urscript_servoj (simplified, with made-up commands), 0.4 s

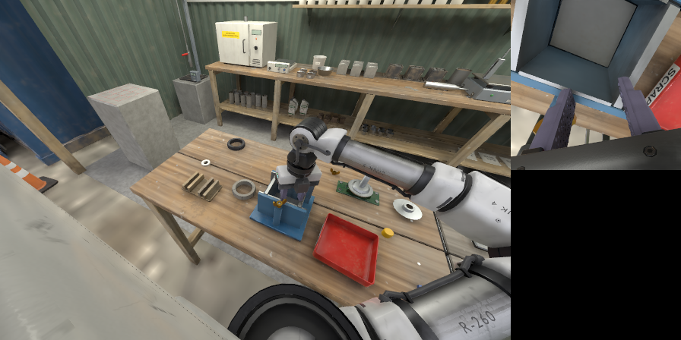R joints 53 104 -77 130 -70 91 42, 578 89 133, -1 1 -100, 60 -80 -1, 45. Torso joints 615. Base. Camera 243 39 560, 64 34 -69, 47 -88 0
servoj([0.9313, 1.8104, -1.3411, 2.2679, -1.2284, 1.5834, 0.7276])
rq_move(152)
set_torso([0.615])
set_base([0.000, 0.000, 0.0000])

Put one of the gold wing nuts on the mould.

servoj([0.9935, 1.7823, -1.2949, 2.3584, -1.2150, 1.6044, 0.5841])
set_base([0.000, 0.000, -0.0002])
